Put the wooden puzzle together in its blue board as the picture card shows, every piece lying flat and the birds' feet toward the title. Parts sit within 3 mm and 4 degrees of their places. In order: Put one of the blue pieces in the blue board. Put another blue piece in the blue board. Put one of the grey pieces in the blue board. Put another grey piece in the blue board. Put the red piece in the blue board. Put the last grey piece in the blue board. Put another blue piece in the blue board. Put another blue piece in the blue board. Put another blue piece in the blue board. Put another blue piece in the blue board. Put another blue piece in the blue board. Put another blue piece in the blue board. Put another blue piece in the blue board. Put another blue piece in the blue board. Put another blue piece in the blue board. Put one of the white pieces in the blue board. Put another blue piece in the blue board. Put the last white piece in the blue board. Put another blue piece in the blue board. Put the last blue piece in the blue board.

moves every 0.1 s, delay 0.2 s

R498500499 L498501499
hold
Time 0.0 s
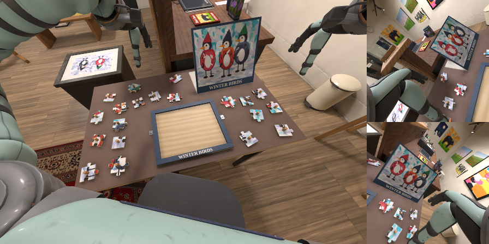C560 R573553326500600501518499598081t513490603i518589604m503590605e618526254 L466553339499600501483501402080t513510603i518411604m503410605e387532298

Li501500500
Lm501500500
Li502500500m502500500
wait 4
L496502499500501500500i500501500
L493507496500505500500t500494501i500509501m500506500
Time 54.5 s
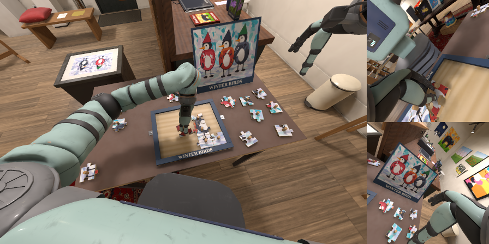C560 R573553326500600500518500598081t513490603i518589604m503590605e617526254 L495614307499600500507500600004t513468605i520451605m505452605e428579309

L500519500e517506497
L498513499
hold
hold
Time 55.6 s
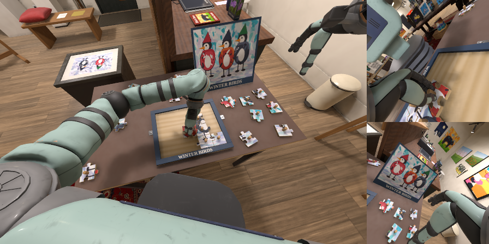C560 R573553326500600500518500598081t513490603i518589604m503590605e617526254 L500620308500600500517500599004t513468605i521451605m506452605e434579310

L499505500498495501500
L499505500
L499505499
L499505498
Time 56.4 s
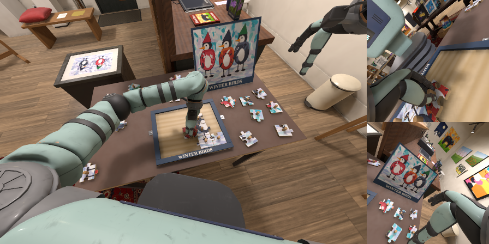C560 R573553326500600500518500598081t513490603i518589604m503590605e617526254 L500624308499600497510504599004t513468605i521451605m506452605e434582309

L499501499
hold
Lt501493498i498505498m500503499
Lt500498499i499502499m500501499
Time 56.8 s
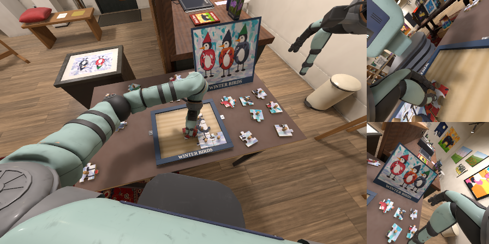C560 R573553326500600500518500598081t513490603i518589604m503590605e617526254 L500624308499600497510503599004t513468605i521451605m506452605e434582308

Lt500501500i500499500m500499500
Lt500501500m500498500
Lt500501500i500498500m500498500
L499500499t500502500i500497500m500497500
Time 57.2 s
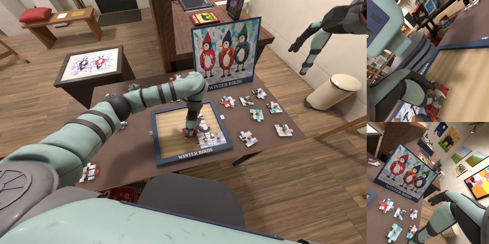C560 R573553326500600500518500598081t513490603i518589604m503590605e617526254 L500624308499600497510503599007t513470605i520450606m506451605e434582308

L499498499t500506500i500494500m500494500
L498490499t500510500i500492500m500492500
L498480499i500494500
L498472499i500497500
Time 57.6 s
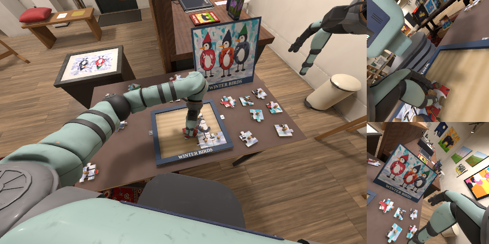C560 R573553326500600500518500598081t513490603i518589604m503590605e617526254 L500623308499600497510503599015t513474605i520445606m506446605e434582308

L498468499m499499500
L499473500
L499482500
L498491499
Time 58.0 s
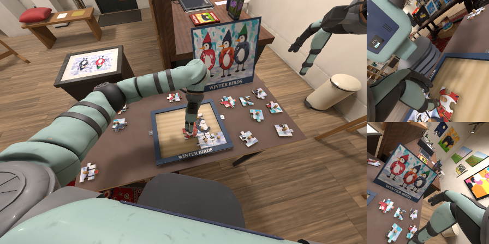C560 R573553326500600500518500598081t513490603i518589604m503590605e617526254 L500610308499600497510503599027t513480605i520441606m506441605e433574312

L498498499
hold
hold
hold
Le514491503
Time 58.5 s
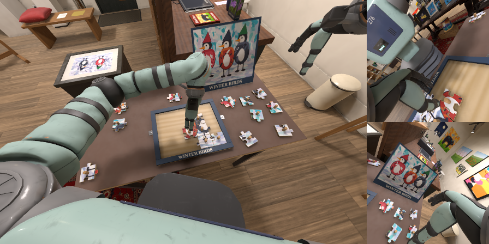C560 R573553326500600500518500598081t513490603i518589604m503590605e617526254 L500607308499600497510503599027t513481605i520441606m505441605e432569314

Le513480506
Le514473507
Le514474506
hold
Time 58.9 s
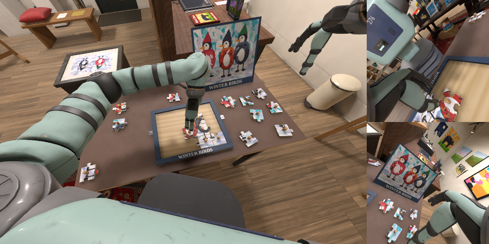C560 R573553326500600500518500598081t513490603i518589604m503590605e617526254 L500607308499600497510503599027t513481605i520441606m505441605e432566315

hold
hold
L490501503500496500500
L479502507500492500500
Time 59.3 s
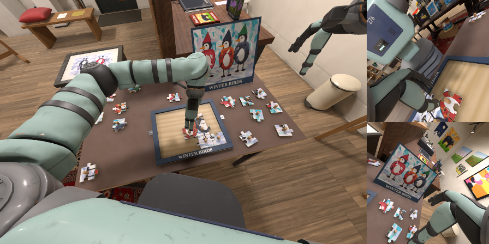C560 R573553326500600500518500598081t513490603i518589604m503590605e617526254 L500607308499600497510503599027t513481605i520441606m505441605e432559316

L465504513500486500500
L454505518501481500500
L447506521501478500500
L443507522500476501500
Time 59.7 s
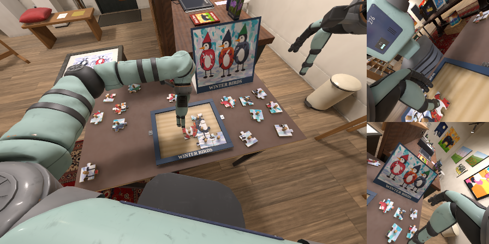C560 R573553326500600500518500598081t513490603i518589604m503590605e617526254 L489608312499600497493503600027t513481605i520441606m505441605e421560315

L442506523500475501500
L442506523501475500500
L443507523501476500500e469491481
L442506523501476501500
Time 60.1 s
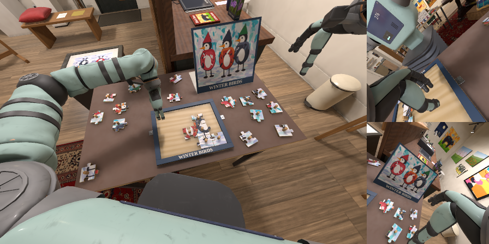C560 R573553326500600500518500598081t513490603i518589604m503590605e618526253 L464610323500600498457502590027t513481605i520441606m505441605e398559306

L442506523501475501500
L443507524501475500500
L443507524501476500500
L443506523500476501500
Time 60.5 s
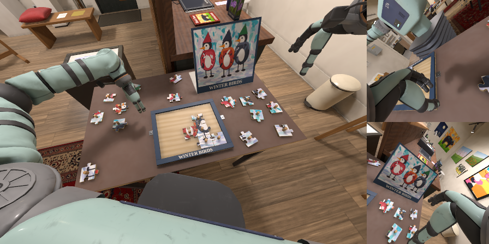C560 R573553326500600500518500598081t513490603i518589604m503590605e618527253 L439612333500600499426501567027t513481605i520441606m505441605e382556294

L447506521500478501500
L454506519501481500500
L466504514501485500500
L478503509501491501500
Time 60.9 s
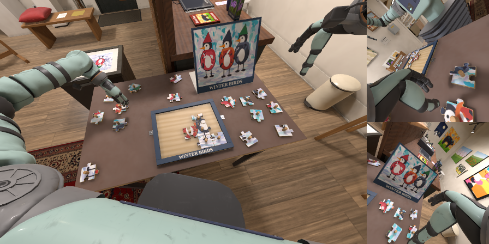C560 R573553326500600500518500598081t513490603i518589604m503590605e618527253 L415614343500600499407501537027t513481605i520441606m505441605e376555288

L489502505500496501500
hold
hold
hold
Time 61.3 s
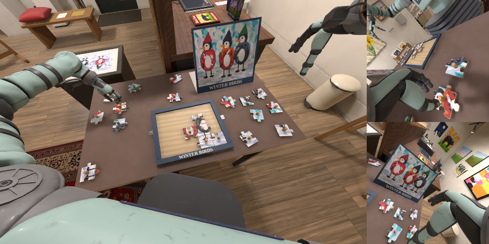C560 R573553326500600500518500598081t513490603i518589604m503590605e618527253 L407615347500600500403500525027t513481605i520441606m505441605e375555286

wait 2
L499502500
L499502501
L499502501
hold
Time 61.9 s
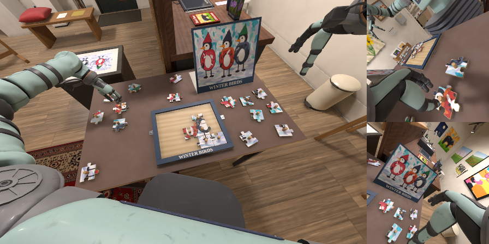C560 R573553326500600500518500598081t513490603i518589604m503590605e618527253 L407615347500600500403500526027t513481605i520441606m505441605e375555286

hold
L498516500e503501504
L498529500501500499500
L499527501
L499519501
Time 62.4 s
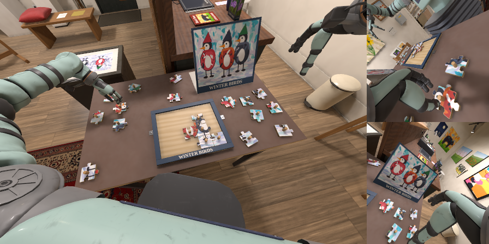C560 R573553326500600500518500598081t513490603i518589604m503590605e618527253 L407618347500600500403500526027t513481605i520441606m505441605e376556287

L499511500
hold
hold
hold
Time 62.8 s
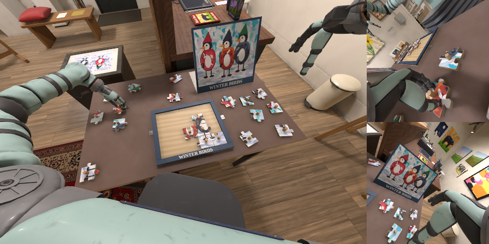C560 R573553326500600500518500598081t513490603i518589604m503590605e618526253 L407626347501600500403501526027t513481605i520441606m505441605e377561288

Lt500495500i500504500m500503500
Lt500493500i500506500m500505500
Li500506500m500505500
Lt500494500i499506500m500505500
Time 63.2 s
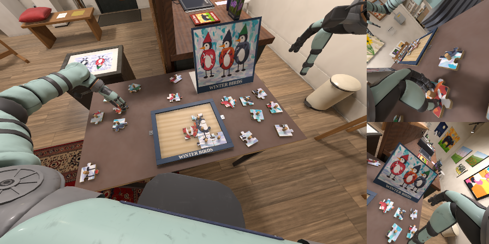C560 R573553326500600500518500598081t513490603i518589604m503590605e618526253 L407626347501600500403500526023t513478605i521443606m505443605e377561288

Lt500495500i499506500m500505500
Lt500495500i500506500m500505500
Lt499494500i500506500m500505500
Lt499499500i500506500m500505500
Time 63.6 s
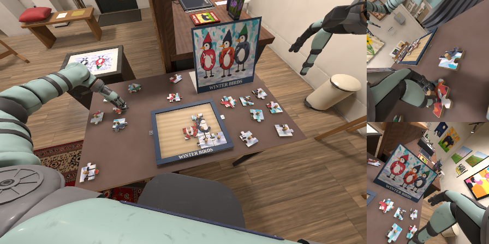C560 R573553326500600500518500598081t513490603i518589604m503590605e618526253 L407626347501600501403500526009t513471605i520450606m505449605e377561288

Lt500496498i499503499m500501499
Lt501491497i499503498m500503498
Lt502487495i499504497m500503497
Lt502489497i500501498m500503498
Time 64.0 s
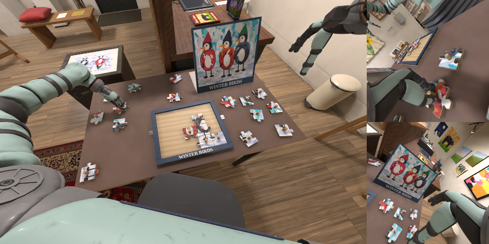C560 R573553326500600500518500598081t513490603i518589604m503590605e618526253 L407626347501600501403500526005t513471605i520455606m505451606e377561288

Lt501492498
Lt501494498
Li499503499
hold
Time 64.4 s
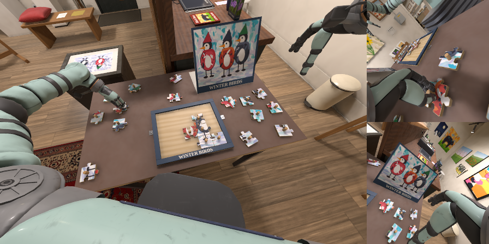C560 R573553326500600500518500598081t513490603i518589604m503590605e618526253 L407626347501600500403500526004t513468605i521454605m505450605e377561288

L498500501
L498498501t500493498i499504499m500505498
L499494500
L500488500500499500500
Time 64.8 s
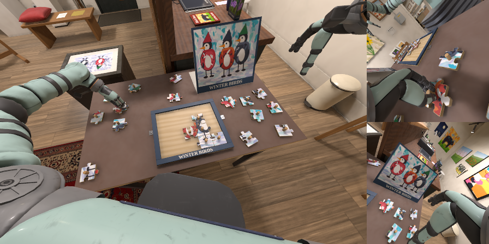C560 R573553326500600500518500598081t513490603i518589604m503590605e618526253 L407626347501600500403500526004t513468604i520454605m505450605e377561288

L506481498500496500500
L516476495500492500500
L529480491500486500500t501492497
L541488487499480499500t501491497
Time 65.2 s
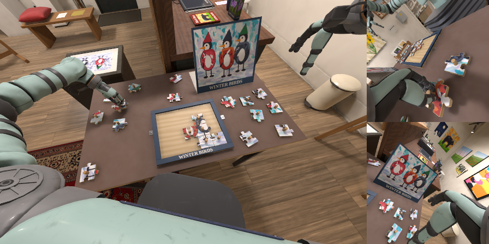C560 R573553326500600500518500598081t513490603i518589604m503590605e618526253 L410619346500600501402500521003t513469604i521454606m505451605e376557286

L548495485499476499500i498504498m500505498
L552499484500474499500
L553502483500474499500
L553502483500473499500
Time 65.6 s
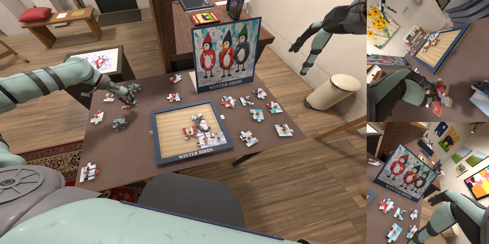C560 R573553326500600500518500598081t513490603i518589604m503590605e618527253 L429614341499600500401499490003t513468604i520454605m505451605e371550281

L554501482500473499500
L555500482500474499500
L554500483501474499500
L553500485501473499500
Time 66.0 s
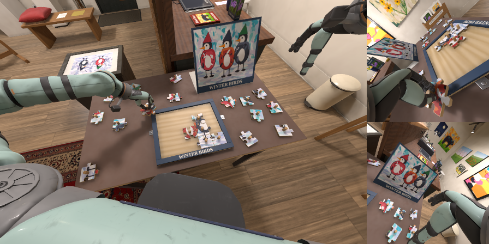C560 R573553326500600500518500598081t513490603i518589604m503590605e618526254 L454614333498600499413498451003t513468604i520454605m505451605e372547283

L553500485501473498500
L552500485501473498500
L548500486501475499500
L543501487500478500500
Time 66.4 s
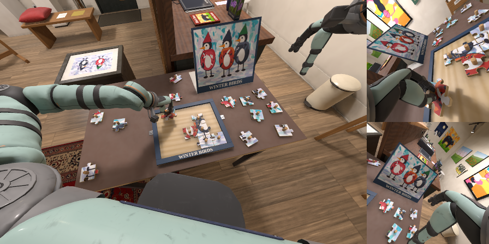C560 R573553326500600500518500598081t513490603i518589604m503590605e618526254 L478614326499600499439499421003t513468604i520454605m505451605e384559296

L531504489500484500500
L518508491501490500500
L507515495500495500500
L500520499500498500500
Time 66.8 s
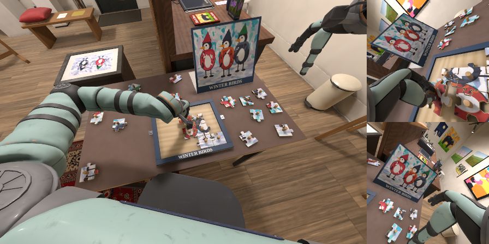C560 R573553326500600500518500598081t513490603i518589604m503590605e617526253 L495615321500600500463500407003t513468604i520454605m505451605e406569308

L498514500
hold
L498502500
hold
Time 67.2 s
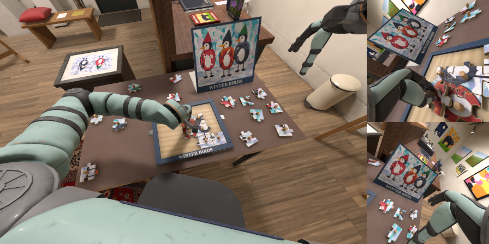C560 R573553326500600500518500598081t513490603i518589604m503590605e617526254 L497620320500600500466500406003t513468604i520454605m505451605e411574307

hold
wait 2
L497501500
hold
hold
